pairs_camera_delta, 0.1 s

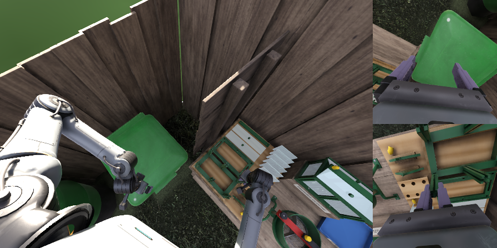R 321 317 799, 0 40 92, -68 -67 29, 19. L -226 304 723, 0 40 92, -88 -44 19, 94. Base. Camera 1019, 0 -40 -92

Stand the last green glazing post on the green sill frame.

R: position x=+0 y=+2 z=+4 grip=-19 | L: position x=+0 y=+0 z=+0 | base forward=+0 left=+0 turn_left=+0.0
